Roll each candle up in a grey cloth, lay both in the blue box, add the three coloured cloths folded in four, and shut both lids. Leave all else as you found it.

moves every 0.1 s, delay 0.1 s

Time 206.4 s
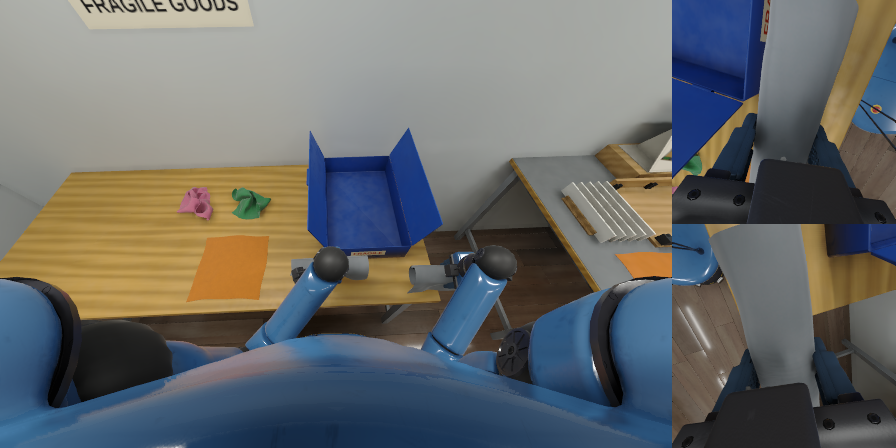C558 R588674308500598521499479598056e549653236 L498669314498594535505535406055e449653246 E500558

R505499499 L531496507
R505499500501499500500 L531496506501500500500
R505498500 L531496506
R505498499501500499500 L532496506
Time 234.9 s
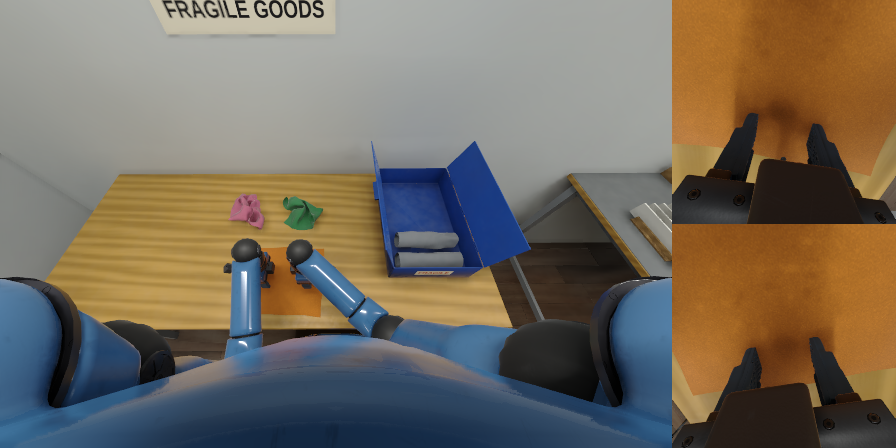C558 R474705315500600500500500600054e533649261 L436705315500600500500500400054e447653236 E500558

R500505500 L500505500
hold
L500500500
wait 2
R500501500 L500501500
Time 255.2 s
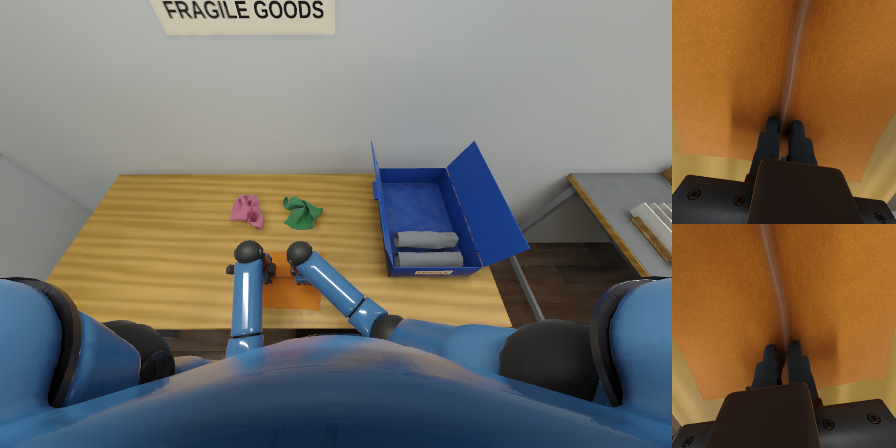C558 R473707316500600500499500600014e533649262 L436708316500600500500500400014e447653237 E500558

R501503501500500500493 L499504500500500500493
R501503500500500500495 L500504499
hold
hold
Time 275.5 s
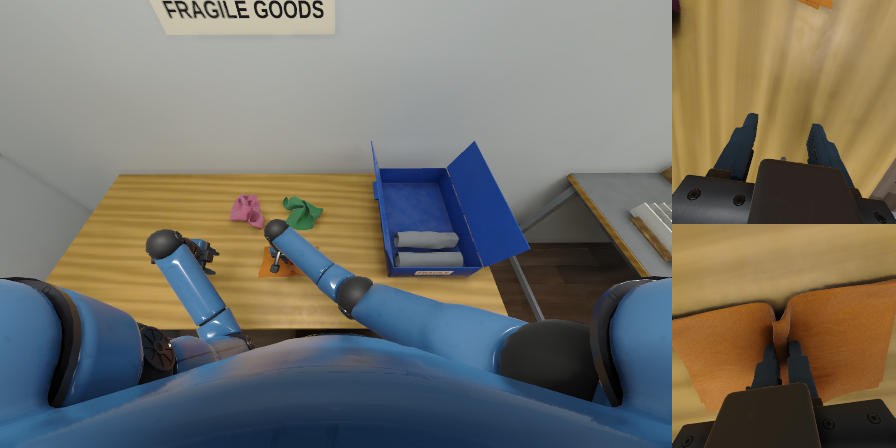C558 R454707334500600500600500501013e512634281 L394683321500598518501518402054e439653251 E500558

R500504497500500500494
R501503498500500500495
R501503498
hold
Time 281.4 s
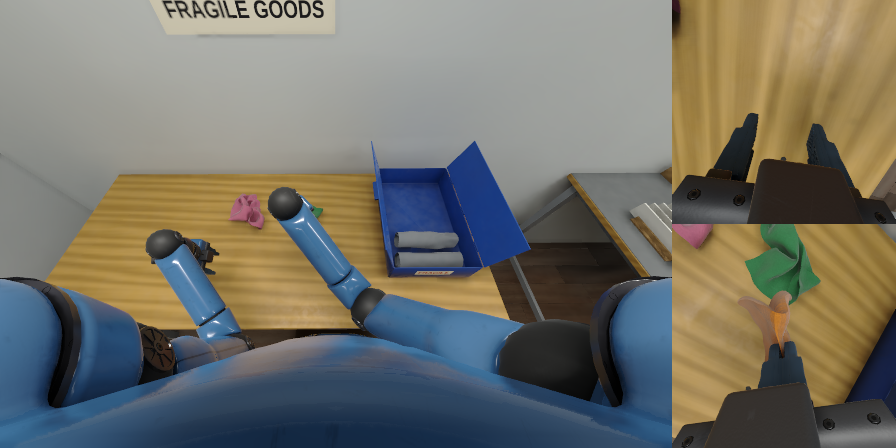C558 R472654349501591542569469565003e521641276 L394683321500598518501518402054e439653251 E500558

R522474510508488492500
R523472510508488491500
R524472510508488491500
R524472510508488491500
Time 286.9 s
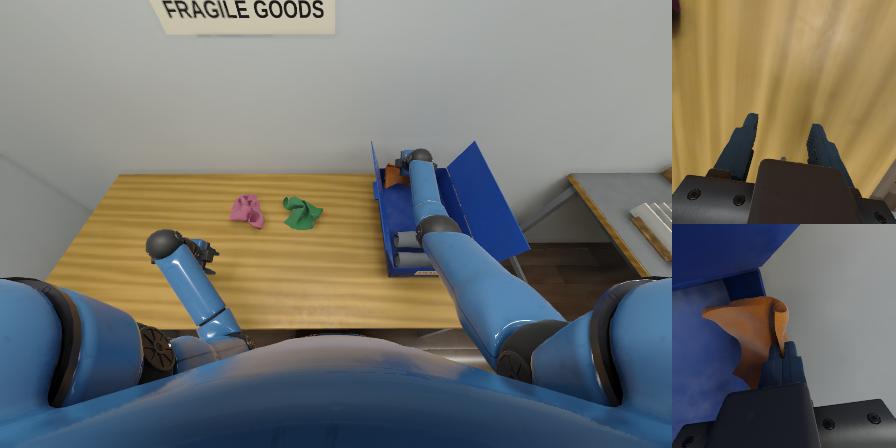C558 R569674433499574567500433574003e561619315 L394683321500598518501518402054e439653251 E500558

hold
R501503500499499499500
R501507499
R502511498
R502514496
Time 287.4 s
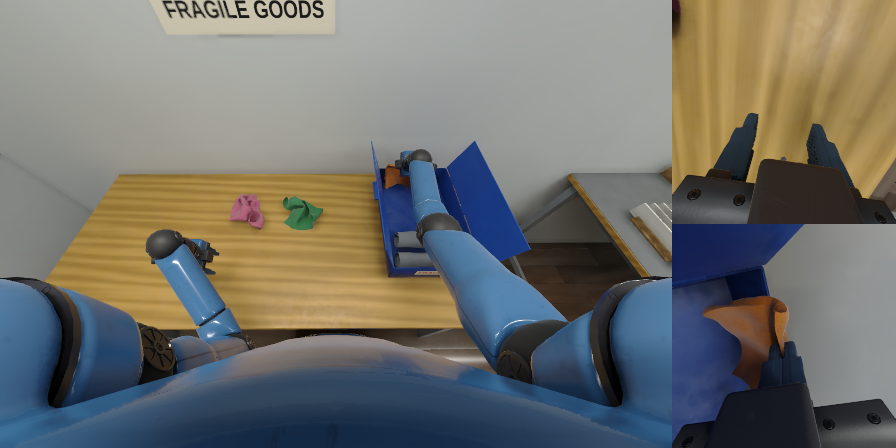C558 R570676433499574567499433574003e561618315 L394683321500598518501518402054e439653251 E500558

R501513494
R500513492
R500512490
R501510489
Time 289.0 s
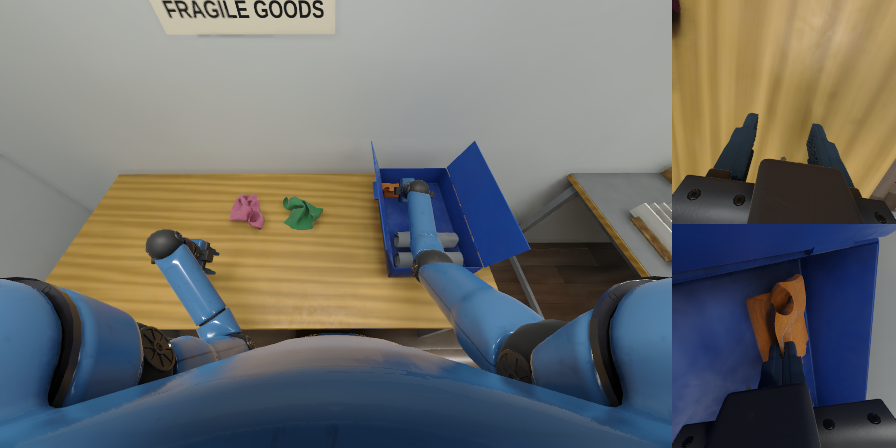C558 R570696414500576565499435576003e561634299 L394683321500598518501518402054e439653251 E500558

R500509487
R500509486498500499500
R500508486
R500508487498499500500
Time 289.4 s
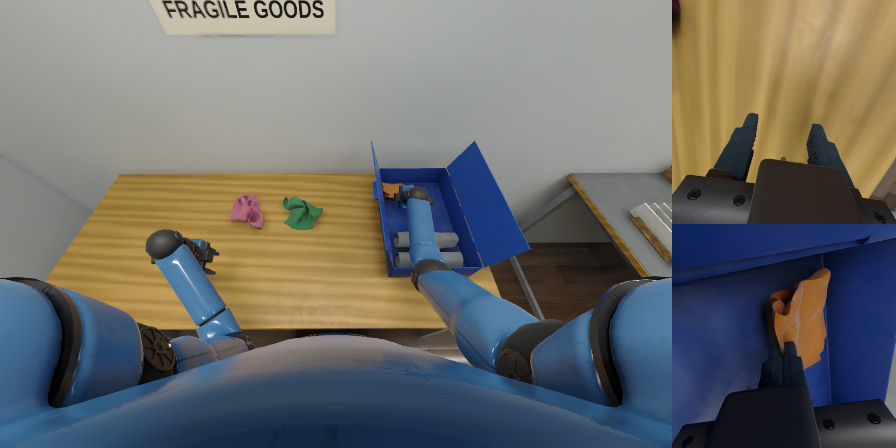C558 R570700408500578563499437578003e560638294 L394683321500598518501518402054e439653251 E500558

R500507490
R500505493499500500500
R500502496
hold
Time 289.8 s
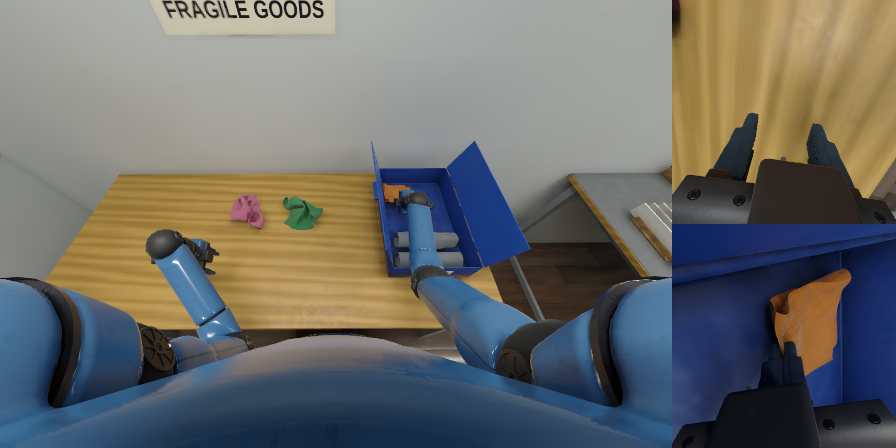C558 R570702404500579561499439579003e560640290 L394683321500598518501518402054e439653251 E500558

hold
R501500498
R501501497499500500500
R501501495
R502501494499500500500
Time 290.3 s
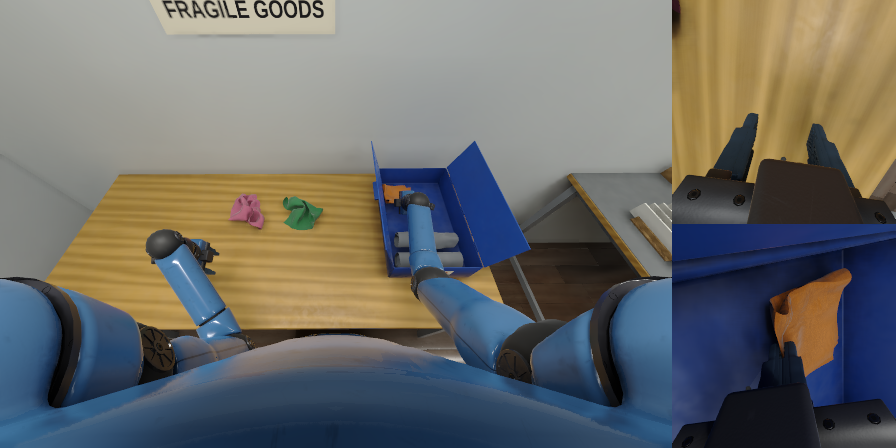C558 R571703403500579561499439579003e560641290 L394683321500598518501518402054e439653251 E500558

R502502493498500500500
R502501494
R502501496
R501501497499500500500
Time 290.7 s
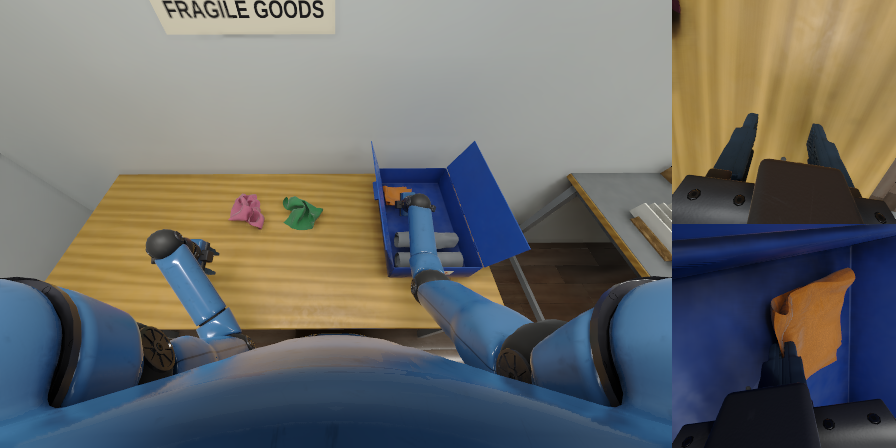C558 R571703401500581559499441581003e560642288 L394683321500598518501518402054e439653251 E500558

R500501498
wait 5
R500500499
hold
hold
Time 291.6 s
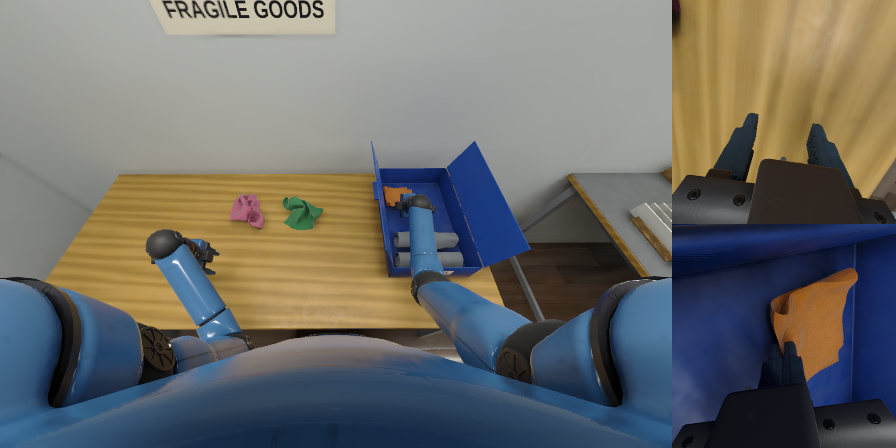C558 R571704400500581559499441581003e560642287 L394683321500598518501518402054e439653251 E500558

hold
R501500500499500501519
R501499501498501501500
R500498502498501500500
R499499502498500500500
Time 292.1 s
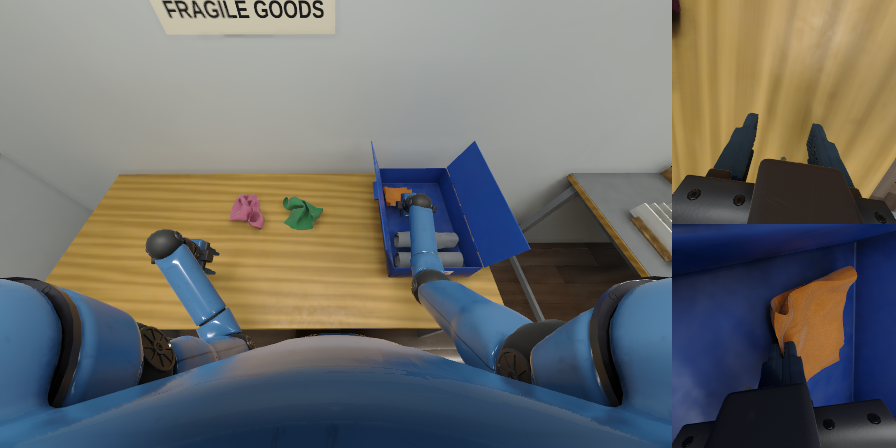C558 R572703400499582557500443582003e560642288 L394683321500598518501518402054e439653251 E500558

R500499502497499500500
R501498502497500500500
R501498502
R500498501498500500500
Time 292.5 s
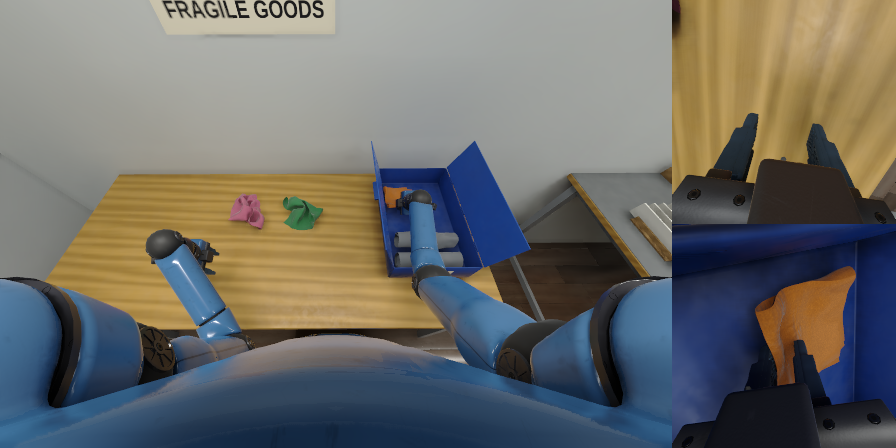C558 R572703401499584554500446584022e561640291 L394683321500598518501518402054e439653251 E500558

hold
hold
hold
R500501497496500500500
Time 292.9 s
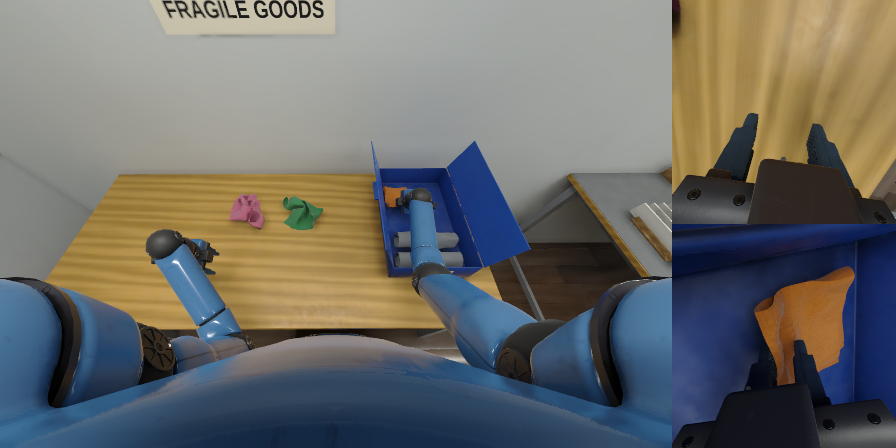C558 R572703401499585553500447585022e561639292 L394683321500598518501518402054e439653251 E500558

R500501494492500500500
R499500491489500499500
R499501489486500499500
R500501487486500500500
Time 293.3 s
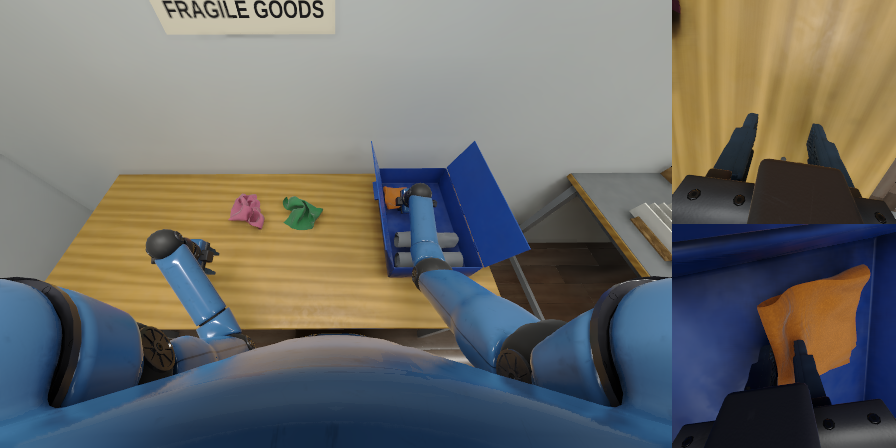C558 R571703398500591542500458591022e561637295 L394683321500598518501518402054e439653251 E500558

R500500487487500500500
R500500485490500500500
R500499485493500500500
R500499485495500500500
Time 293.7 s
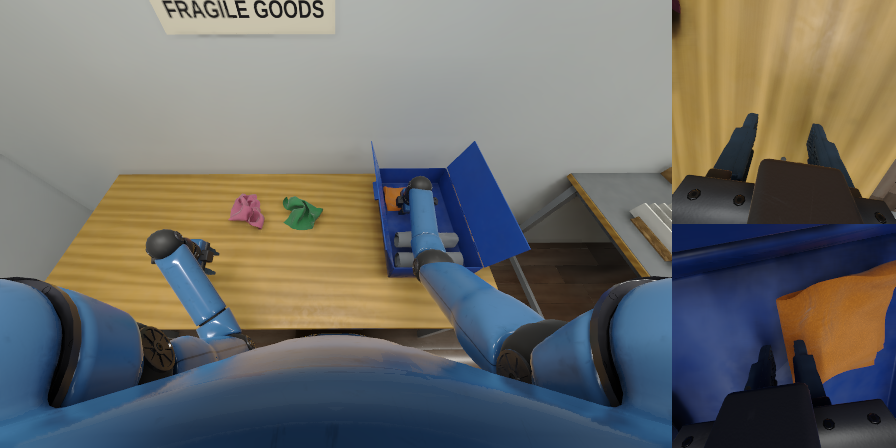C558 R572703392500597525500475597022e561634299 L394683321500598518501518402054e439653251 E500558

R500495489497500500500
R500492492
R500489495500500500500
R500487498501500500500
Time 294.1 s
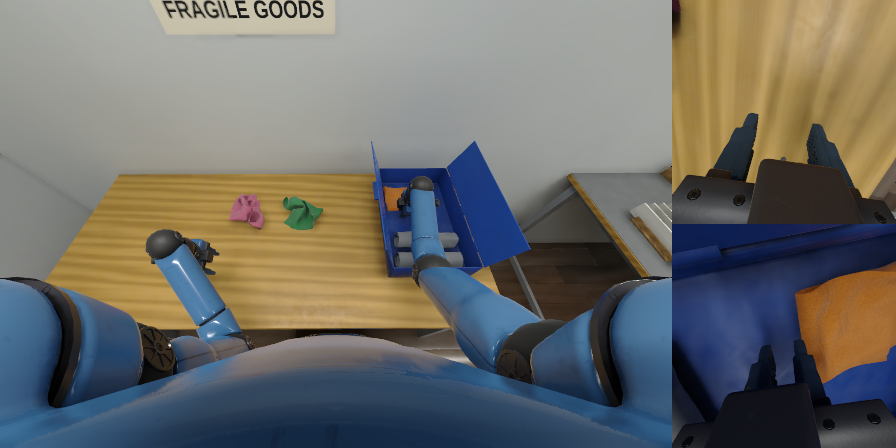C558 R572701388500598522500478598022e561636296 L394683321500598518501518402054e439653251 E500558

R500486499502500500500
R500486498
R500485498501500500500
R500485499502500500500
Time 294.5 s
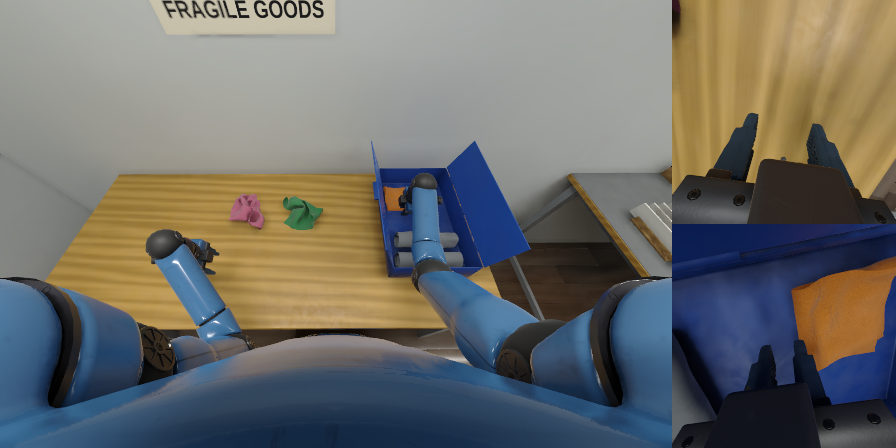C558 R572695387500597524500476597022e561638294 L394683321500598518501518402054e439653251 E500558

R500486499
R500486498501500500500
R500486498502500500500
R500489498
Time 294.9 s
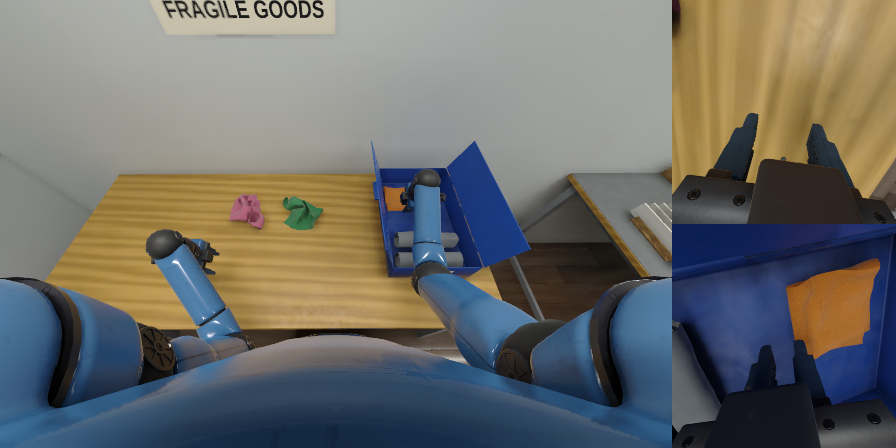C558 R571688386500596526500474596022e560639292 L394683321500598518501518402054e439653251 E500558

R500492499
hold
hold
hold
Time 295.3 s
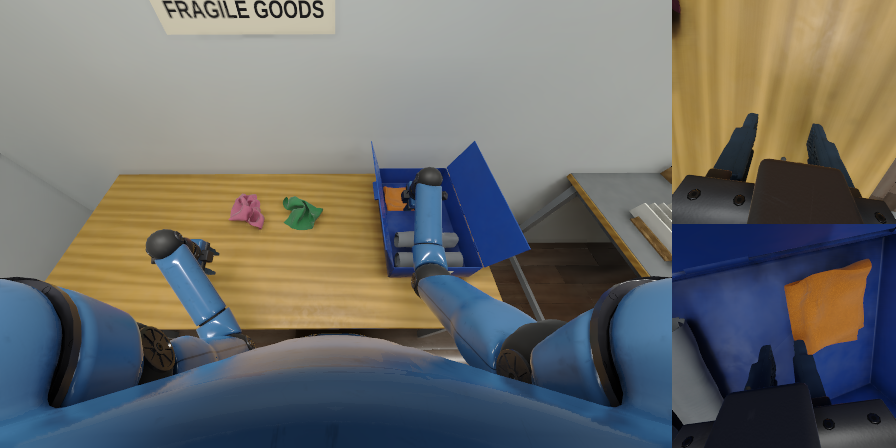C558 R571686386500596527500473596022e560640291 L394683321500598518501518402054e439653251 E500558

R500489499503500500500
R500478498506500500500
R499468497508500500500
R498460496510499500500
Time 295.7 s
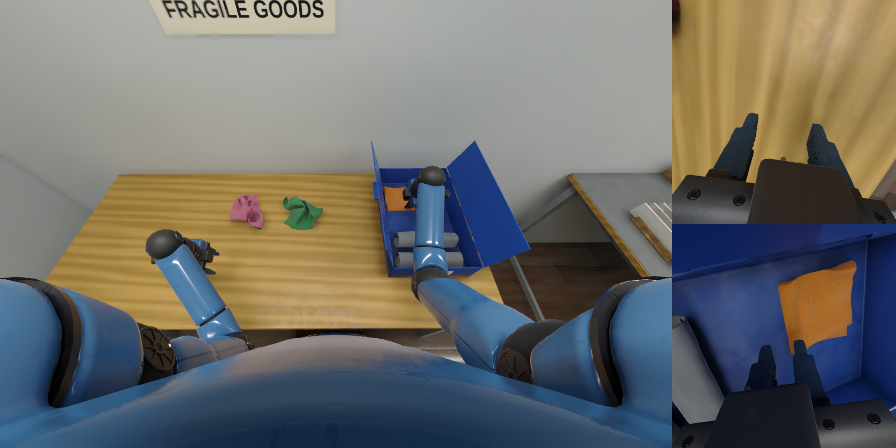C558 R571679385500594533500467594022e560641289 L394683321500598518501518402054e439653251 E500558

R498456496511499500500
R499457496511500501500
R498457496511500501500
R495458494510500500500
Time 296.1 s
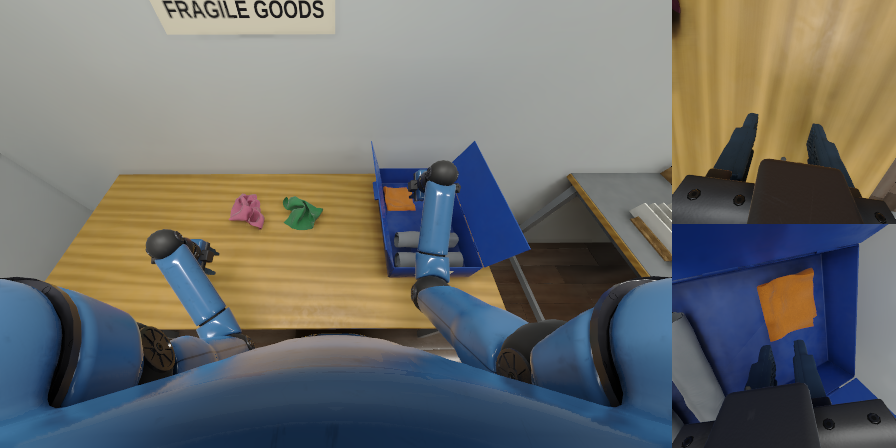C558 R571660384499588548499452588022e560643285 L394683321500598518501518402054e439653251 E500558

R491460492509500500500
R487463489508500500500
R481467487507501501500
R476472485506502502532
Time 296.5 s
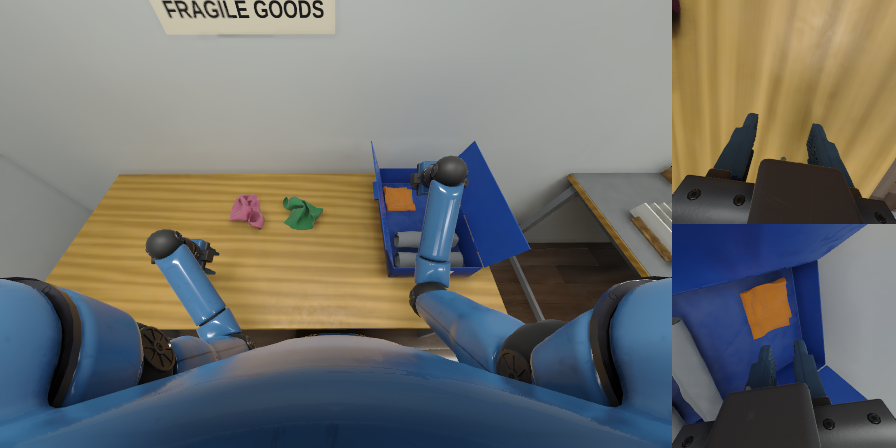C558 R566643379500580560500440580022e559645282 L394683321500598518501518402054e439653251 E500558

R472479484504504503500
R468487484502507506500
R464495484500510508500
R461500484498512509500
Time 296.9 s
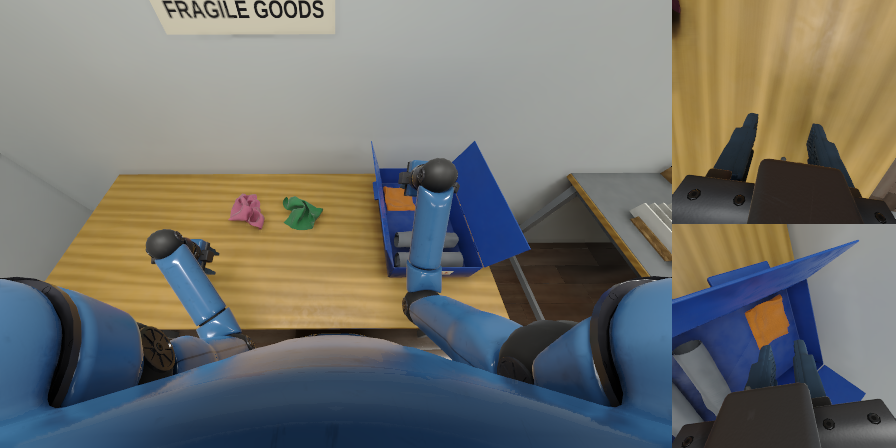C558 R553635372500577564510437577024e554646279 L394683321500598518501518402054e439653251 E500558

R460502484497512510500
R461501484498512510500
R462502484498512510500
R463503484497512510500
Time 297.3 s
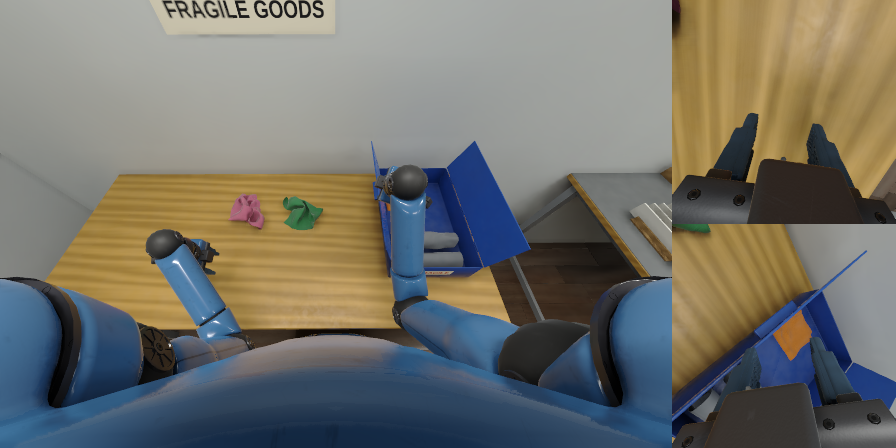C558 R536636365500579561534442574054e548647275 L394683321500598518501518402054e439653251 E500558

R470506483497513509500
R477510483497513509500
R486514484496513509500
R492517484495513508500
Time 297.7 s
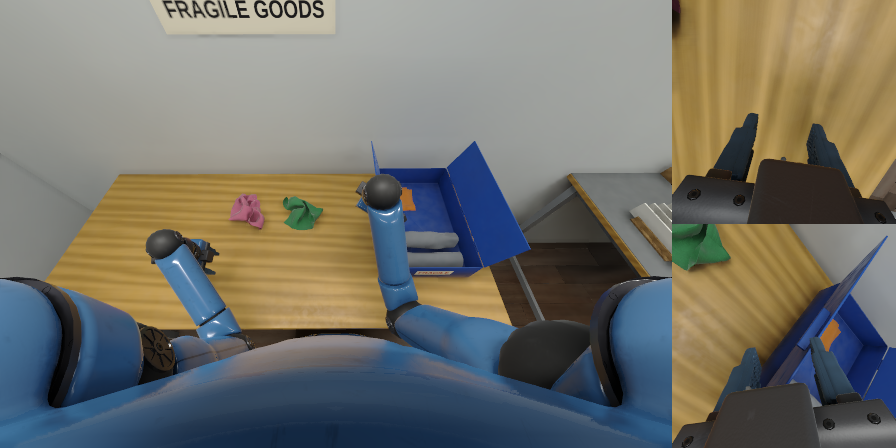C558 R524639358501582557555452568054e543648272 L394683321500598518501518402054e440653251 E500558

R496519484495513508500
R497520483494513508500
R497519483494513507500
R496519484495513507500
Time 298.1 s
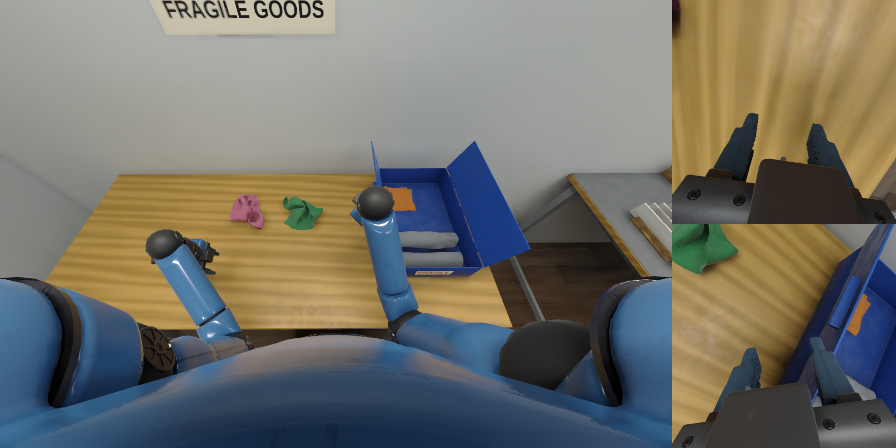C558 R522648351502586550573465558054e544650267 L394683321500598518501518402054e439653251 E500558

R496519484495513508500
R496520483495513508500
R496519483495513507500
R496518484495513507500
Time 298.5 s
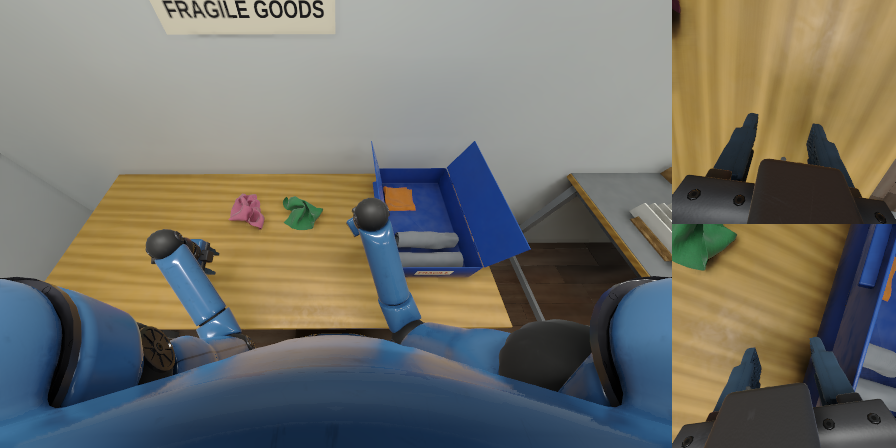C558 R520657343502590543587477544054e546651261 L394683321500598518501518402054e439653251 E500558

R497515487496510506500
R498510492497507504500
R499505496
hold
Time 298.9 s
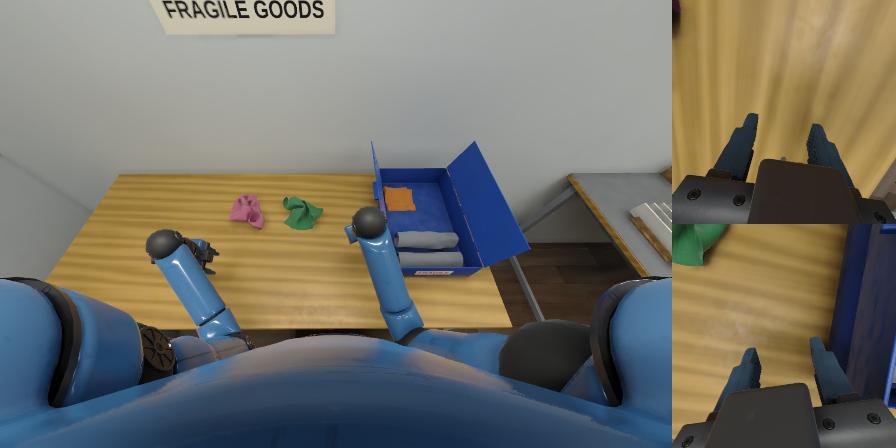C558 R519662339500592538594486532054e547652256 L394683321500598518501518402054e439653251 E500558

hold
hold
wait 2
B501506500
B502516500
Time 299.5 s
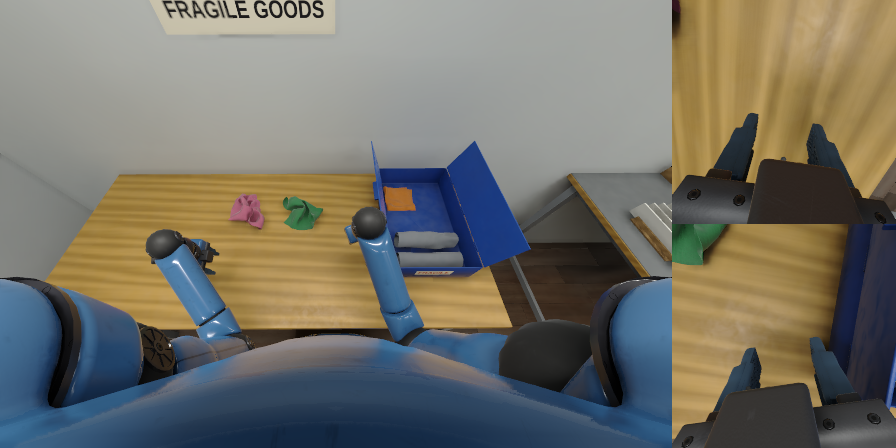C558 R519662339500592538594486532054e547652256 L394683321500598518501518402054e439653251 E500558

B504528500
B505538500
B506546500
B506551501
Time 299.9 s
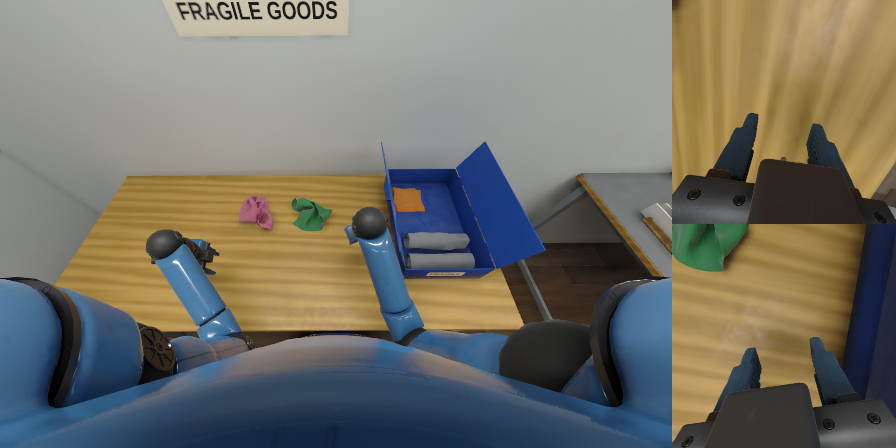C558 R518662339500592538594487533054e549652256 L393683321500598518500518402054e441653251 E500558

B507554501
B507555500
B507554500
B507551500
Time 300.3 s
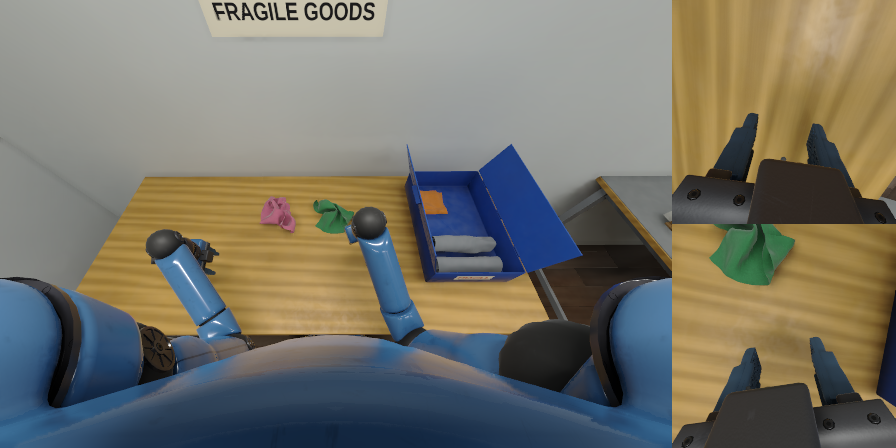C558 R519662339500592538594486533054e551652256 L394683321500598518501518402054e442653251 E500558

B506545500
B505537500
B503527500
L503498499500500501500 B502516500
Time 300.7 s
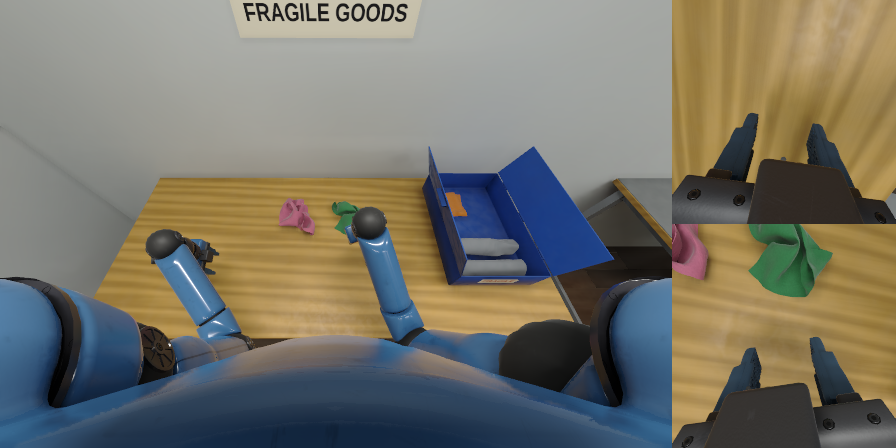C558 R519662338501593538593486533054e551652256 L394684321501598518501518402054e443653251 E500558

R504500499500500501500 L504497499
hold
hold
hold
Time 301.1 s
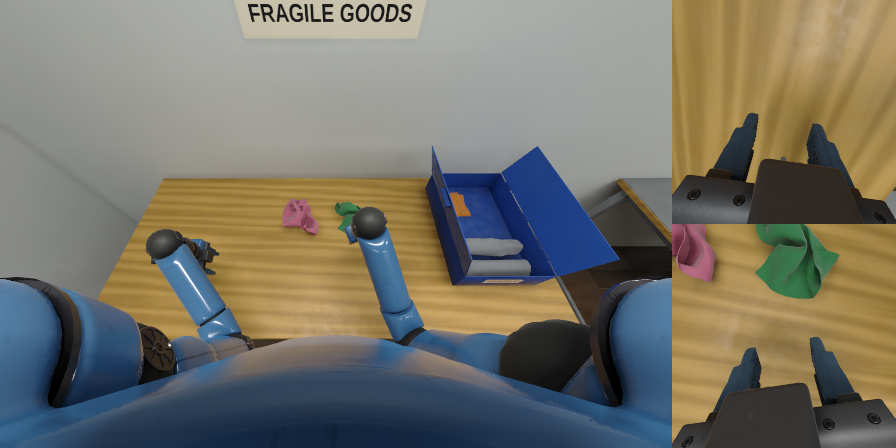C558 R518662339500593538594487532054e547652256 L394683321500598518500518402054e439653251 E500558

hold
hold
hold
hold
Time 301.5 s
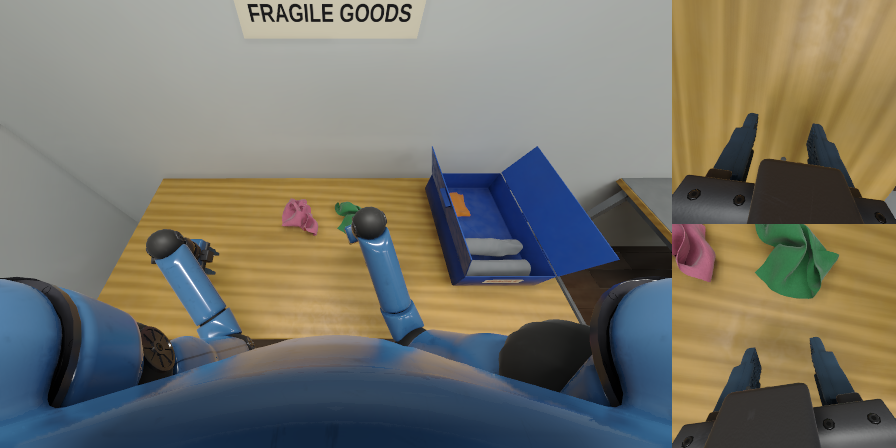C558 R519662338500593538594486533054e548652256 L394683321500598518500518402054e440653251 E500558

hold
hold
R499504505499501500494
R497509511497503501500
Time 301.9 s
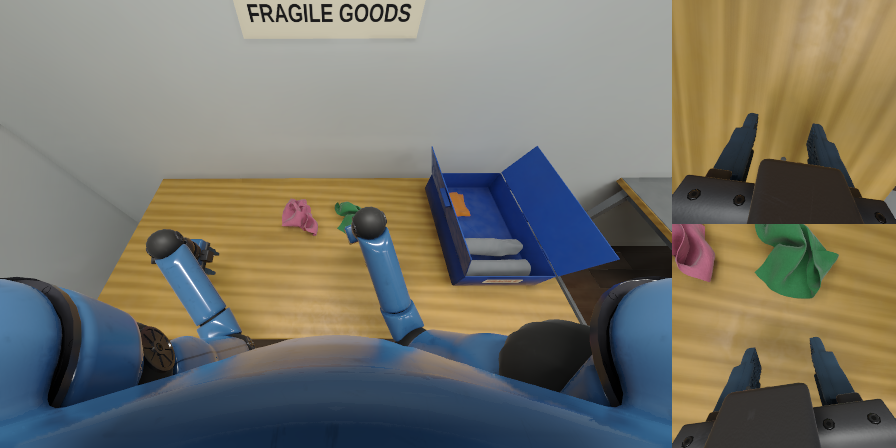C558 R518663339500593538594487532054e547652256 L394683321500598518500518402054e439653251 E500558

R495513517495504502500
R495516521494505502500
R495518523494505502500
R495518523494505502500
